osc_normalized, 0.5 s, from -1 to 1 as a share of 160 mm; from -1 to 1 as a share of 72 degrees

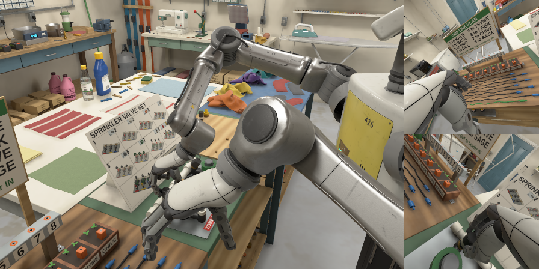R 641 -128 925, -1 -1 -100, 99 -10 0, 26, tips 15 29 134, 26 71 136, 6 72 135, -11 43 71. L 560 335 1179, 0 0 -100, -100 0 0, 104, tips 9 10 133, 25 -112 135, 7 -113 135, -11 -113 131. Base. Camera 560 716 1567, -4 -89 -46, -100 4 1

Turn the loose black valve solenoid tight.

[0.003, -0.001, 0.004, 0.000, -0.003, 0.254, 0.65, -0.002, 0.019, -0.001, 0.003, -0.024, -0.002, 0.000, -0.018, -0.003, 0.000, 0.000, 0.000, 0.001, -0.001, 0.000, 0.000, 0.000, 0.000, -1.00, 0.000, 0.000, 0.000, 0.000, 0.000, 0.000, 0.000, 0.000, 0.000, 0.000, 0.000, 0.000, 0.000, 0.000, 0.000]
